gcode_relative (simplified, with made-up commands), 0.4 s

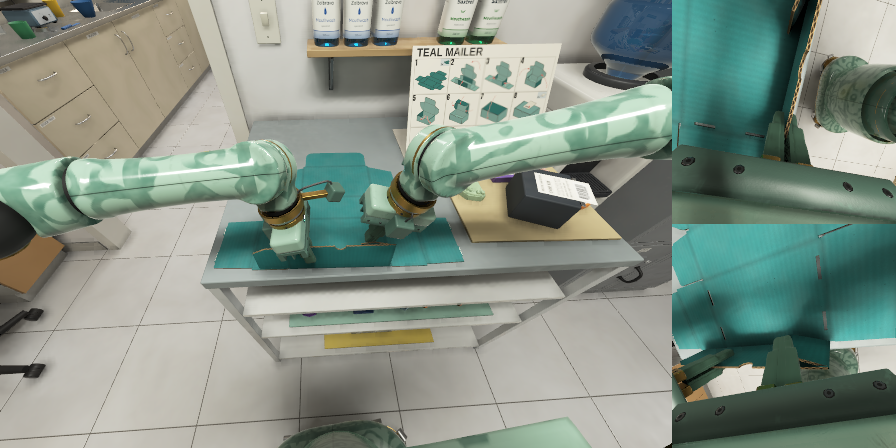R 466 -119 79, 19 28 -94, -8 -95 -30, 0. L 456 5 52, -3 -22 -98, -100 10 1, 3. Base. Head -8 50. Camera 192 -11 454, 64 -9 -77, -14 -99 0

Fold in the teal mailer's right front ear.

T1 G91 G1 X0.9 Y-0.3 Z3.8 A0.0 B0.0 C0.0 S0.4
T2 G91 G1 X0.0 Y0.0 Z0.0 A0.0 B0.0 C0.0 S0.3
